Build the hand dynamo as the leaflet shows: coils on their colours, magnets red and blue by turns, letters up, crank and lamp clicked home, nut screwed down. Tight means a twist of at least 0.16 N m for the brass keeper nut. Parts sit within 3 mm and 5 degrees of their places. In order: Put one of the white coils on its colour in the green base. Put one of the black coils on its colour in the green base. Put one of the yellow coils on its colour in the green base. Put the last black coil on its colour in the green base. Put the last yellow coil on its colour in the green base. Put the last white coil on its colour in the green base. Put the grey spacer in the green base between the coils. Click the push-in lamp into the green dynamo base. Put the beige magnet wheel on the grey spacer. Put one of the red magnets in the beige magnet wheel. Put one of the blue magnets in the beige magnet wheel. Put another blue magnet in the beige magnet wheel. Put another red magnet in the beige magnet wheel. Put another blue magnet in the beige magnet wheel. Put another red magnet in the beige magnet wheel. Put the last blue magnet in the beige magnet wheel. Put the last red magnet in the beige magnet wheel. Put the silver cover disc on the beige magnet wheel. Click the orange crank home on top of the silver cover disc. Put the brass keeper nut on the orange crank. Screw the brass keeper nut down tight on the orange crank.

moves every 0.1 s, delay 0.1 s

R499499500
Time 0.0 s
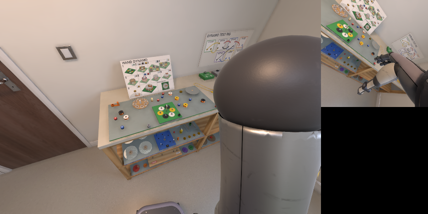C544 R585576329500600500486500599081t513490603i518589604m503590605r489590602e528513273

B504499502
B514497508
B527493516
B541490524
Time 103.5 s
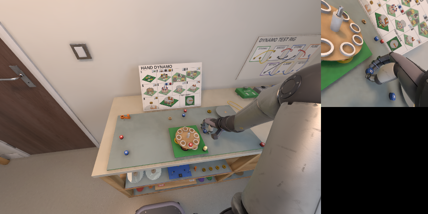C544 R566627338500600500465500594015t513525604i520553605m505553605r492534555e561521282

R496483499500501500500
R483473497501505500500i499497499m500496498r500500498
R468466495501509500500r500500498
R453469492501514500500e458475474
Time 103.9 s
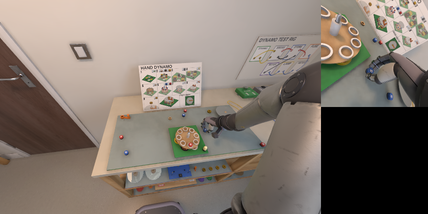C544 R565624338500600500466500594014t513526604i520553605m505553606r492534552e558518279

R446477491500516500500t501507498r500501498e445480480
R452491491499515499500e442490490
R464501493499511499500r500501498
R479505495
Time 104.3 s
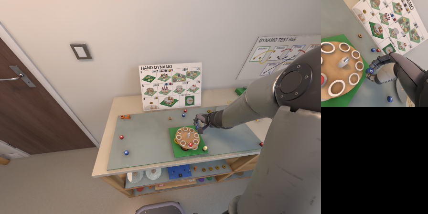C544 R550616336500600500481500598014t513526604i520553605m505552605r492535550e544512273

hold
R496501498500501501500
hold
hold
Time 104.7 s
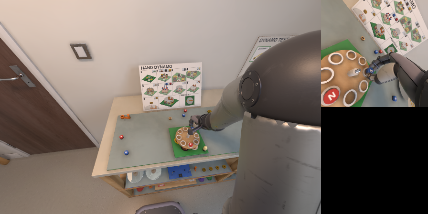C544 R545617335500600500486500599014t513526604i520553605m505552605r492535549e535512273

hold
R499500500
hold
R499502499
R499504499
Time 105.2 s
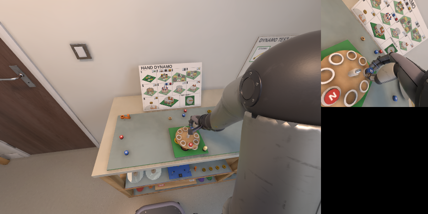C544 R545617335500600500486500599014t513526604i520553605m505552605r492535549e535512273

R500506499
R499505500
Rt500506498m500497499
R498501500t500503500i500499500m500499500
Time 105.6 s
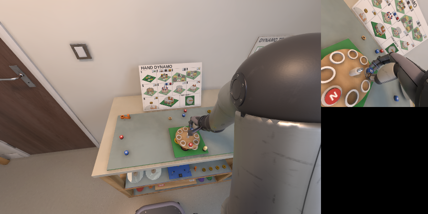C544 R545619334500600500486500599014t513526604i520553605m505552605r492535549e534513274

Rt500499500i500501500m500501500
Rt500498500i500502500m500502500
Rt500497500i500503500m500503500
Rt500497500i500504500m500503500
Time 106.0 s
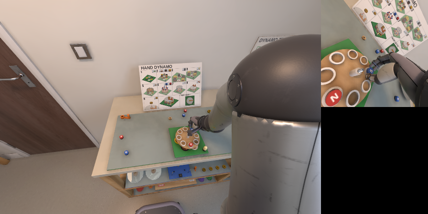C544 R545619334500600500486500599018t513524604i520554605m505554605r492535549e533513275

Ri500503500m500503500r500500501
Rt500498500r500499503
Rr500499505
Rm500501500r500499505
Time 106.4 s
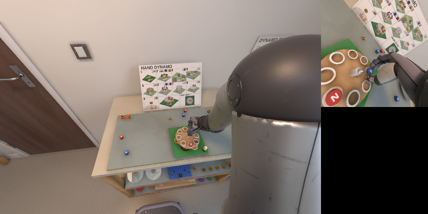C544 R545619334500600500486500599024t513522604i520558605m505557605r492534550e533513275

hold
Rr500500502
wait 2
R499493503t500498500i500502500m500502500
R498488509500499499500
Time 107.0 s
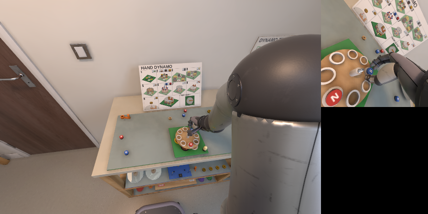C544 R545619334500600500486500599024t513521604i520558605m505558605r492534555e533513275

R496487526500497500500m500501500
R493492541500495500500e551506511
R492498552500494500500e575518520
R493502555501494500500
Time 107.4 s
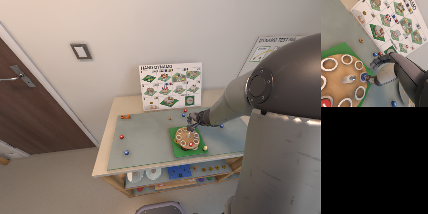C544 R544616341500600499484501599028t513519604i520560605m505560606r492534555e541513275

R494504555501494500500
R495508556501495500500
R496513553501495500500
R497517542
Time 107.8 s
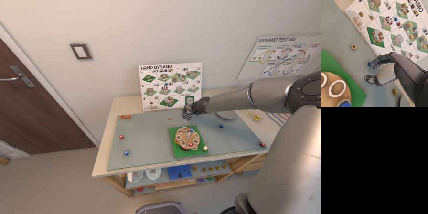C544 R540618358500600499477501597028t513519604i520560605m505560606r492534555e568525283

R497518528501497500500
hold
R498506505
hold
